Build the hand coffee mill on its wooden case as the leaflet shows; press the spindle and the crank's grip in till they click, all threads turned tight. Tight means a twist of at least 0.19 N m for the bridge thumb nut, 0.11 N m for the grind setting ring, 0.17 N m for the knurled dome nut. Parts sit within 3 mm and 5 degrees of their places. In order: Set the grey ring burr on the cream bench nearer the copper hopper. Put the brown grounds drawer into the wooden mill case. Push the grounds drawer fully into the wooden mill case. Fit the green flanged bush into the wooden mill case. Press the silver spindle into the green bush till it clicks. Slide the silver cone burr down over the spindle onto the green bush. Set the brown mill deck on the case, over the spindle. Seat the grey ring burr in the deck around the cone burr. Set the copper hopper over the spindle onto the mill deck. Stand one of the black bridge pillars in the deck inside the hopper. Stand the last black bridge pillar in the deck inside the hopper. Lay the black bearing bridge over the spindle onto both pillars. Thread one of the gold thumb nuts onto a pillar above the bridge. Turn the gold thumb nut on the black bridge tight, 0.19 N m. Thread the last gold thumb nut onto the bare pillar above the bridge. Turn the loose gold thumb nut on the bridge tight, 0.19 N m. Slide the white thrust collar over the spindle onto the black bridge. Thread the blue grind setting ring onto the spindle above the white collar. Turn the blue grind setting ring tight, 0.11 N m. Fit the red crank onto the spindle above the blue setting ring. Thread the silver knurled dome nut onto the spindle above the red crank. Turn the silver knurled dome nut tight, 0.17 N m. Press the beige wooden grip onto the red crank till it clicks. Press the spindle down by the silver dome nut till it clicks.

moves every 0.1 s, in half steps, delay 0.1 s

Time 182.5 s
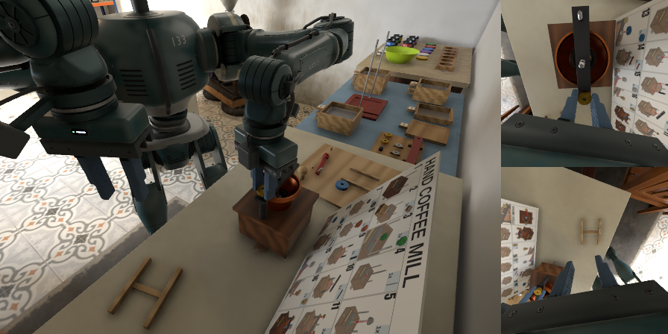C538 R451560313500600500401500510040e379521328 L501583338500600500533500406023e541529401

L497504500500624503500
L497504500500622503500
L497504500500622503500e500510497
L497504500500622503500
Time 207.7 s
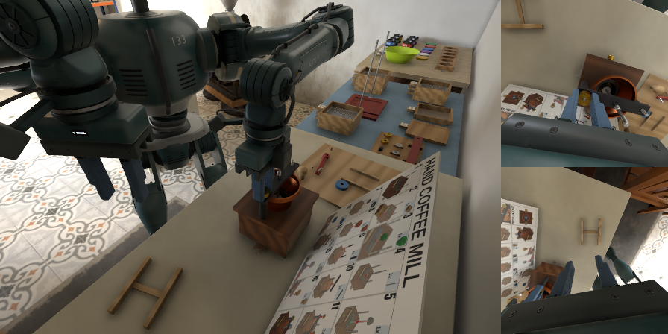C538 R451560313500600500401500511040e379521328 L501584338500600500570500572022e540525401

L499504498500612503500
L499504498500612503500e503514498
L499504498500612503500
L499504498500612503500
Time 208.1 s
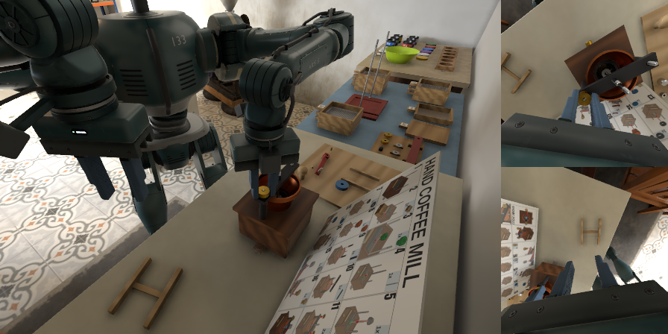C538 R451559313500600500401500510040e379521328 L501584338500600500600500501022e541527401

L499504498500612503500e502512499
L499504498500612503500
L497504500500612503500e502510499
L497504500500612503500
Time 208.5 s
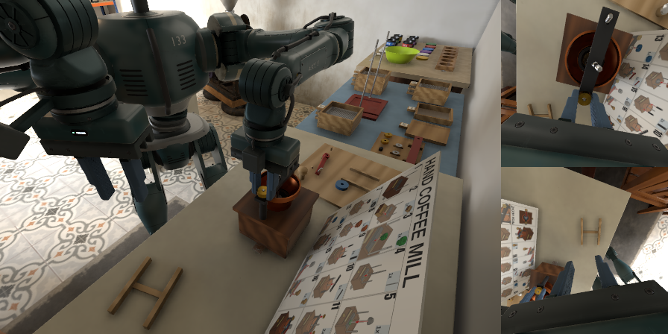C538 R451559313500600500401500511040e379521328 L501584338501600500563499423022e542529401

L497504500500602503500e502508499
L497504500501580504500
L497504500502566503500
L497504500501560502500
